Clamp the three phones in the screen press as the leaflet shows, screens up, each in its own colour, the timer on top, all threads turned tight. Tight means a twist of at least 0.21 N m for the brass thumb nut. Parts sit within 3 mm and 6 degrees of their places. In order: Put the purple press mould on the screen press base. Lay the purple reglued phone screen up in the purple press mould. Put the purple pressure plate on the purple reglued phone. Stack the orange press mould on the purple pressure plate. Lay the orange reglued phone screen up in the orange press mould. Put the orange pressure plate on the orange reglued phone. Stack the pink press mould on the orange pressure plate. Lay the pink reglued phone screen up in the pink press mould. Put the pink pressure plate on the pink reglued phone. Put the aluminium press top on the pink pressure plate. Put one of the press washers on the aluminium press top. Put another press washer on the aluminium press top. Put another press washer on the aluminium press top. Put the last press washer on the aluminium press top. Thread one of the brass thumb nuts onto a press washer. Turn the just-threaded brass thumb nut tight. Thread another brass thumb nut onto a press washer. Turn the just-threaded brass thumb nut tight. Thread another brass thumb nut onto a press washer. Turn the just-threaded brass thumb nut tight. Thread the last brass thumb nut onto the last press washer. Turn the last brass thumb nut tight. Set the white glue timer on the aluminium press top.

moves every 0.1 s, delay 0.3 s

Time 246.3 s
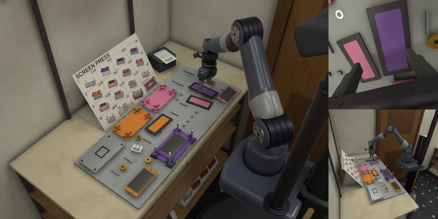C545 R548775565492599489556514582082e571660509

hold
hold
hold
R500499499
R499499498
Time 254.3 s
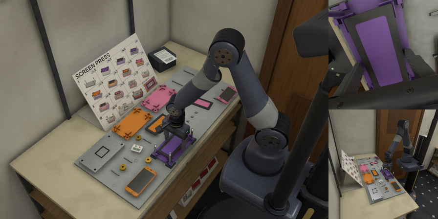C545 R508779478499600501420499560078e545645463

R460494529
R459498529499500500500
R458499530
R459498529500500500500
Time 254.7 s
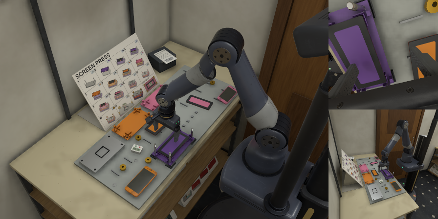C545 R496773486500600501420499560102e545646465

R458498529
R459499529500500500500
R461499528
R467498523
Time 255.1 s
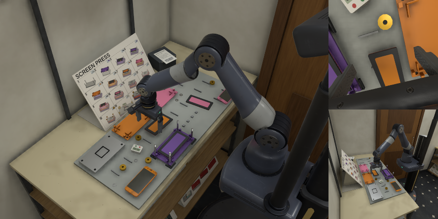C545 R477773499500600500420501560108e536655471

R478498516
R488499509
R495499504
hold
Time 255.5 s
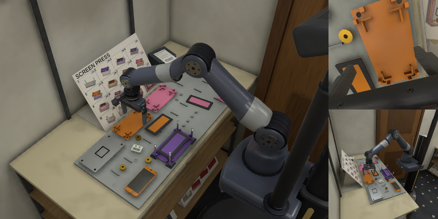C545 R462773510501600499420501560108e527668478

hold
hold
R502506499
R502513499
R502522499
